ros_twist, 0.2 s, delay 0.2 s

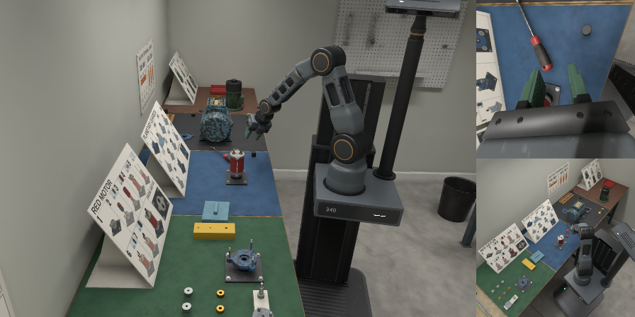R -222 -394 152, -29 -40 -87, -44 86 -25, 38. Base. Camera 1385 -215 840, -88 -13 -45, -16 99 4

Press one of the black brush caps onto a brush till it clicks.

twist: {linear: {x: -0.039, y: 0.005, z: -0.056}, angular: {x: 0.29, y: 0.19, z: -0.24}}
gripper: {position: 0.038}
cmd_vel: {linear: {x: 0.000, y: 0.000}, angular: {z: 0.00}}
